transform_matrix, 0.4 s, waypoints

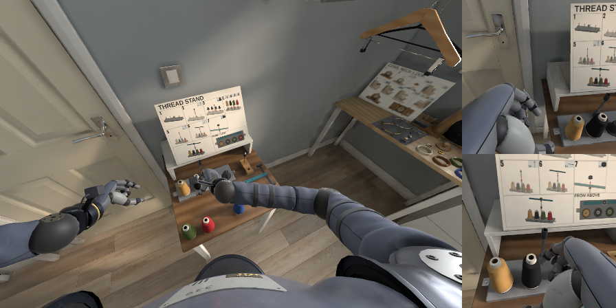R 465 93 160, 8 55 -83, 99 -13 1, 46, tips 15 5 124, 15 88 125, 6 44 72, -10 41 63, -21 39 57. L 391 285 271, 28 -50 -82, -87 -50 1, 27, tips 15 -18 124, 15 -76 125, 6 -43 74, -10 -40 66, -21 -40 59. Base. Camera 126 -8 765, 63 -7 -77, -10 -99 0
right matrix: 0.099 0.992 0.079 0.465 0.824 -0.126 0.552 0.093 0.558 0.010 -0.830 0.160; gripper: 0.046; thumb: 0.015 0.005 0.124; index: 0.015 0.088 0.125; middle: 0.006 0.044 0.072; ring: -0.010 0.041 0.063; little: -0.021 0.039 0.057
left matrix: 0.411 -0.866 0.284 0.391 -0.706 -0.499 -0.502 0.285 0.577 0.006 -0.817 0.271; gripper: 0.027; thumb: 0.015 -0.018 0.124; index: 0.015 -0.076 0.125; middle: 0.006 -0.043 0.074; ring: -0.010 -0.040 0.066; little: -0.021 -0.040 0.059
base: 0.000 0.000 0.000

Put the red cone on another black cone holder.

right matrix: -0.134 0.987 -0.087 0.334 0.834 0.160 0.528 0.053 0.535 -0.002 -0.845 0.138; gripper: 0.047; index: 0.015 0.089 0.125; middle: 0.006 0.044 0.074; ring: -0.010 0.041 0.066; little: -0.021 0.039 0.059
left matrix: 0.411 -0.866 0.284 0.391 -0.706 -0.500 -0.502 0.286 0.577 0.005 -0.817 0.271; thumb: 0.015 -0.017 0.124; index: 0.015 -0.075 0.125; little: -0.022 -0.040 0.059
